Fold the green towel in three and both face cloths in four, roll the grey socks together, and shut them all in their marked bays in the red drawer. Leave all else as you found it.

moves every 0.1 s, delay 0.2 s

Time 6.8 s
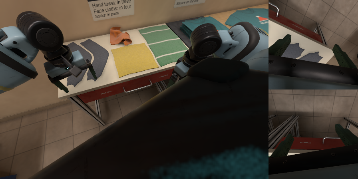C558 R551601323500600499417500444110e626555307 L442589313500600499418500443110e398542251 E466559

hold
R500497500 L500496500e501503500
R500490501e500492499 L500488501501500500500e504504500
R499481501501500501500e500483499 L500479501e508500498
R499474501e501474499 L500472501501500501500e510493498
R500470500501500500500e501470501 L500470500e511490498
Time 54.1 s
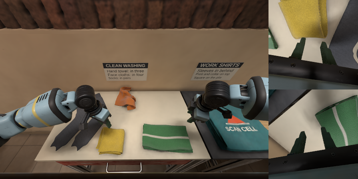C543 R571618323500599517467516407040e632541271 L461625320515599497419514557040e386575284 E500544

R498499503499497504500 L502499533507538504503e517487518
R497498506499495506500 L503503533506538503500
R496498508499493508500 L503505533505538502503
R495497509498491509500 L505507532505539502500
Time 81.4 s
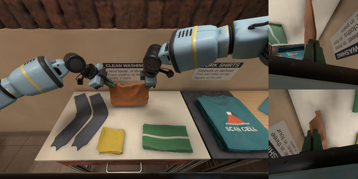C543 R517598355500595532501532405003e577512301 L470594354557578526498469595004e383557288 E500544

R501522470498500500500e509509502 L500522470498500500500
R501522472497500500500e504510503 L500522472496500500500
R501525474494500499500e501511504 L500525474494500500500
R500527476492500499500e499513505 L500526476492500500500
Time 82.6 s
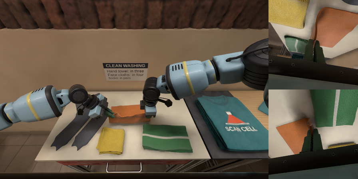C543 R518626328501600500501500400003e579529305 L470623328557582501498500600004e378567281 E500544

hold
hold
R501499501
hold
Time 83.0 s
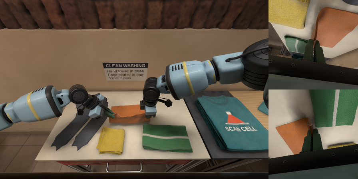C543 R518626328501600500501500400003e579529306 L470623328557582501499500600004e379567281 E500544

hold
hold
R496501515496500500500 L497503514494500499500
R493502530492500501500 L494507527488500499500e518502518
R492506536490500501500e479524507 L493511533486501500500
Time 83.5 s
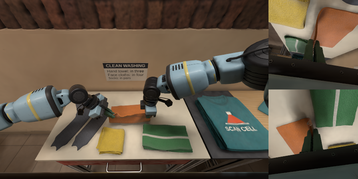C543 R518626329501600500501500400003e578531306 L470623328557582500499501600004e380568282 E500544

R494510534490499500500e474526506 L495512533486500500500
R495512531491499500500e471529504 L497514530487500500500
R498519527492500500500 L499520527488500500500
R499521525494500500500 L500521525491500500500
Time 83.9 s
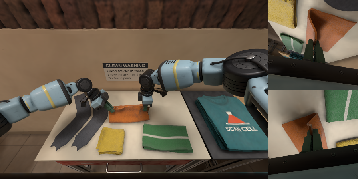C543 R515628342500599487501487401003e571539308 L467626340558580485499519598004e389569289 E500544

R500522522495500500500 L500522522493500501500
R500523517497500500500 L499522517495499501500
R500522513499501500517 L499522512498499501516
R500515508502501500500 L499515508502500500500
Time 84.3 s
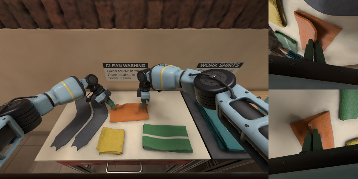C543 R514637354500597476502476403003e553557307 L467636351558577472500534594004e410574298 E500544

R500505506504500500532 L500505506505500500526
R501499506505500499500 L500499505506499501500
R500499505504500499500 L500499504506500501500
R500499503503500500500 L500500503504500500500
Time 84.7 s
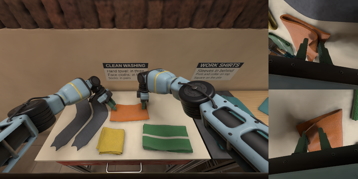C543 R514642357499598478501478402040e550561306 L467641355558578475500531595040e412575299 E500544

L500500502
hold
hold
hold
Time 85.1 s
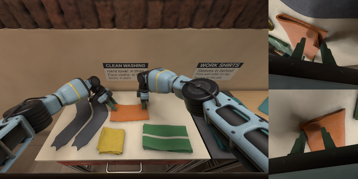C543 R514642358500598482501482402040e552559306 L467641356558579479499527596040e411575298 E500544

hold
R500485501503500500500 L500484500505501505500
R502470500506500499500e526464507 L501470499509500509500e474476499
R511466495508501499500 L508468497508494513500
R519476487507502500500 L516480493503488515500
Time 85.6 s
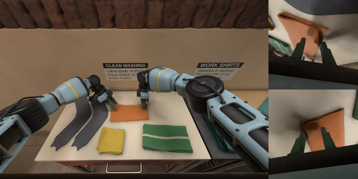C543 R514635358500599487501487401040e557552308 L467634356552584484498520598040e405570298 E500544

R527481485508503500500 L524486493501483516500
R534485482508504500500 L530492492499477517500
R538489477507504500500 L534497490497473518500
R541491474507504500500 L538499489497469518500
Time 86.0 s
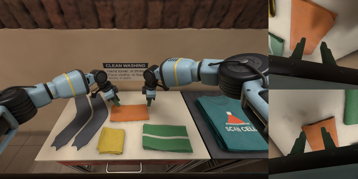C543 R523627354500600498498498400040e572540308 L475628354536593496475514596040e404563300 E500544

R543490473507505501500e556487478 L540500491498466517504
R545491471506507501500e556494474 L541505494500463513500
R545492471505509501500e555501470 L541509498503461510503
R545493471504510501500e552503466 L541511501505461507500
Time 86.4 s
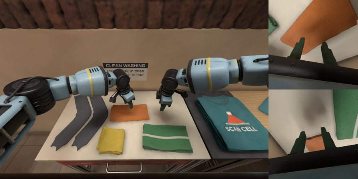C543 R544622341500600510488510401040e601530298 L494628350509600504427504568044e426557307 E500544

R545494470503511501500e548505463 L541513501506461505503
R544493470503511501500e546506458 L541513502507460504500
R542494471503511501500e543513455 L539513501507462505500
R528495482502507501500e528512468 L526508500505475503500
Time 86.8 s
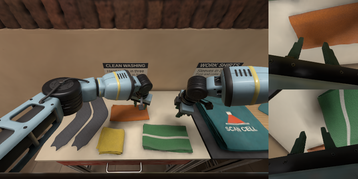C543 R563619328500599516473515405040e623532281 L511634350494599513402492516050e451559306 E500544

R511499493 L509503499502490501500
hold
hold
hold
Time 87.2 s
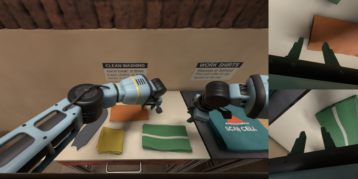C543 R570618323500598518467517407040e630535273 L518636350487598515401488493050e462561302 E500544

R501501499
R501501499 L502500500
R501501499
L501500500
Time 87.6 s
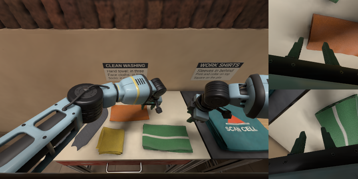C543 R570618323500598517467516407040e630535273 L518636350487598515401488493050e462561302 E500544

hold
hold
hold
L497512501
L494524503
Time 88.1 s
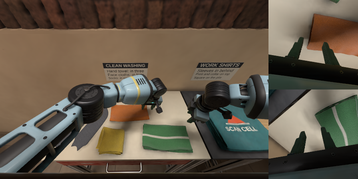C543 R571618323500598517467516407040e630535273 L518636350487598515401488493050e463561302 E500544

L496526502
L499520501500501499488
L498511500
L494505500500500500475
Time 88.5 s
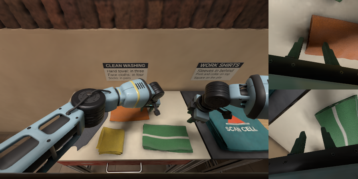C543 R571618323500598517467516407040e630535273 L517643351487598515401488493050e464566301 E500544

L492506500
L490506499499500501462e494499502
L488506499e493498503
L490506500500500501490
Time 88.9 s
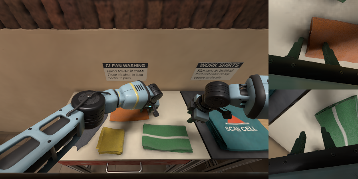C543 R571618323500598517467516407040e630535273 L516645351489598515401490494040e461566301 E500544

L493507500499500501491
L492507500499499501490
L494507500500499500492
L496507500500500499493
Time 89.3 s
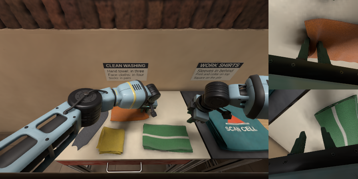C543 R571619323500598517467516407040e630536273 L513645351488598515401488494017e460566302 E500544

L497507500500500500493
L498507500500500500494
L498508500500500500495
L498508500500500500495
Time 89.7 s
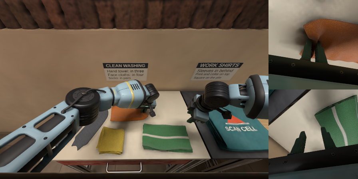C543 R571618323500598517467516407040e630536273 L512645351488598515401488493010e458566303 E500544

hold
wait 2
L494495500500501494500
L488482500500502489500
L481472501500502486500
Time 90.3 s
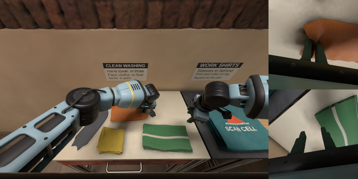C543 R571618323500598517467516407040e630536273 L511645351488598515401489494010e455565304 E500544

L478469499500502485500
L474471498500502484500
L469473498500502484500e436490496
L464480498500503483500e435495489
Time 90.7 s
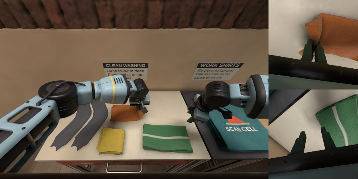C543 R571618323500598518467517407040e630535272 L505635351506598516400507496009e436561307 E500544

L461488498500503482500e436504482
L461499498500503482500e442512476
L462507499500503483500e450516474
L466512499500502485500
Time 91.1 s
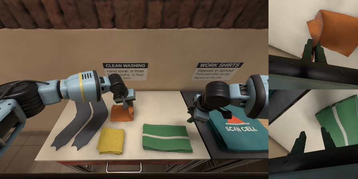C543 R571618323500598517467516407040e630535273 L488626350534593516406534501009e403560300 E500544

L470518498500502488500
L474519499501502491500
L477521500500501493500
L482521500500500495500
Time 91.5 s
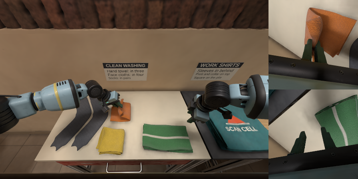C543 R571618323500598518467516407040e630535272 L474632349553584515415553504008e389568290 E500544

L486520500500500498513
L491512499500499504500
L494504499500498508522
L496499500500498510500
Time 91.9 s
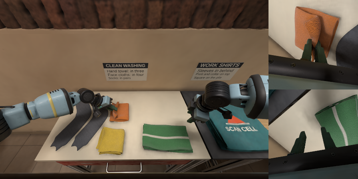C543 R571618323500598517467516407040e630535273 L467640349557581515418557505018e386572286 E500544

L496500500499499510500
L497500500e504491506
L498500500500499502500e501494503
hold
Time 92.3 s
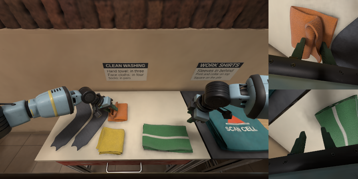C543 R571618323500598517467516407040e630535273 L465640349546587516411546503040e387569288 E500544

hold
hold
hold
hold
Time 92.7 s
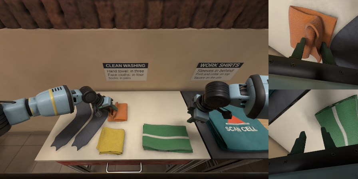C543 R571618323500598517467516407040e630535273 L464640349544588516410545502040e388567289 E500544

hold
L499500500
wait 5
R499500500 L501484500499499509500
R495501499500503500500 L503469501498497517500
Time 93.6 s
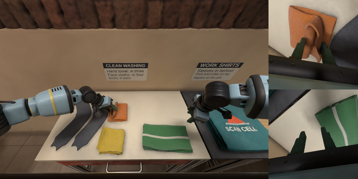C543 R571618323500598517467516407040e630535273 L464640349544588517411545502040e387567289 E500544

R478503495499514501500 L510469507499494517500
R459507490497525502500 L516482511499491515500
R445508488497532503500 L519491516498489511500
R440508487497536503500e457505542 L521497518498489507500
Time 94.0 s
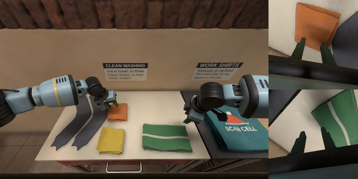C543 R561620321502599515449514415040e624536280 L468629351522596517403523493040e396559297 E500544

R439509485497538504500e452507540 L522500517499489506500
R439508485497538504500e450511535 L522500517499489506500
R440508486497537504500e449515530 L522500517499488505500
R439508486497537504500e447517525 L522500517500488505500
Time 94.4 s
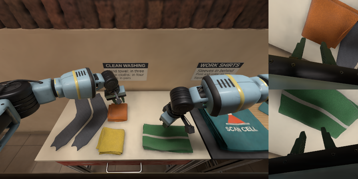C543 R539623315504599510415509448040e610538293 L476629358510598517403514479040e408557302 E500544

R438509486497537504500e447519520 L522501517500489506500
R438508486497537504503e447519515 L522500517499489506503
R439509486497538504500e447520511 L522501517499489506500
R443508487497535503500e451519507 L521501515499490505500
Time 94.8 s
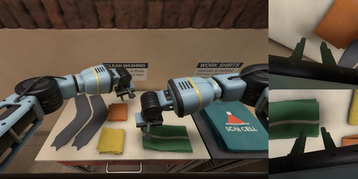C543 R509627309503600503400503507041e581547306 L486629366498599516409505460043e432557307 E500544

R464505492498522502500e470511502 L513500509500494503500
Re491503500
R499500500 L500500501
hold
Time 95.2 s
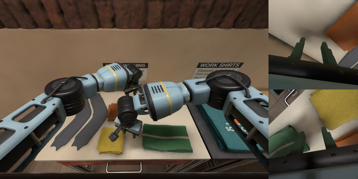C543 R493629305501600499408501540043e567552308 L492629370491599514413500451043e446558307 E500544

hold
hold
hold
hold
hold
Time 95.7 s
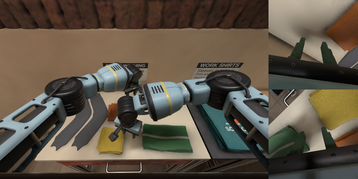C543 R493629305500600500408500539043e567552308 L492629371492599515413500451043e446558307 E500544

R500500501
R499499501
R499499501
hold
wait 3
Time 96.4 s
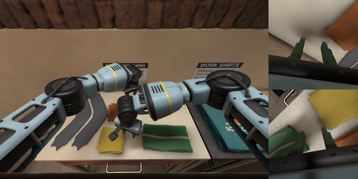C543 R492629305500600499408500539043e567552308 L492629370492599515413500451043e446558307 E500544

B500504500
B501509500
B501514500
B501519501
B502523501
B502527501
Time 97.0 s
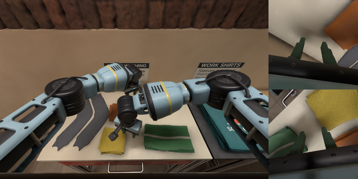C543 R492629305500600500408500539043e566552308 L492629370491599515413500451043e446558307 E500544

B502530501
B502532501
B502534501
B503536501
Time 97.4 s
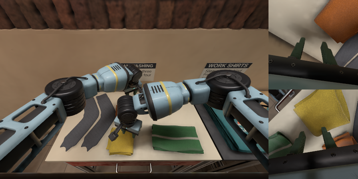C543 R492629305500600499408500539043e565552308 L492629370492599515413500451043e445558307 E500544

B503537501
B503538501
B502538501
B502536502
